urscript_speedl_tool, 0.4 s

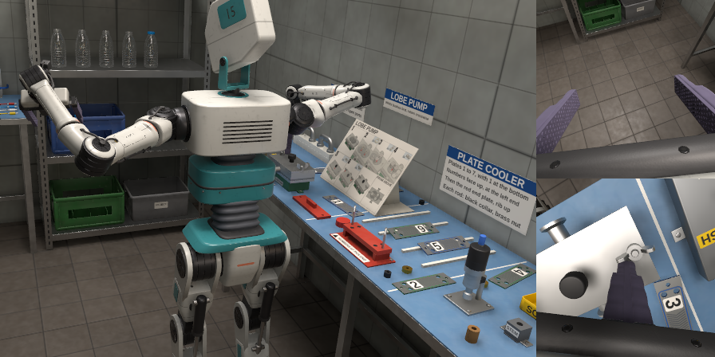R 146 710 2188, -1 100 1, 17 -1 98, 0. L -631 499 1660, -6 66 75, 98 -10 17, 128. Base. Camera 833, 3 36 93, 100 -9 0

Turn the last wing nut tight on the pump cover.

speedl(in_tool([0.097, -0.014, -0.001, 0.01, 0.00, -0.37]), a=5) # right
rq_move(255) # right
speedl(in_tool([0.000, 0.000, 0.000, 0.00, 0.00, 0.00]), a=5) # left
rq_move(0) # left
set_base([0.000, 0.000, 0.000])
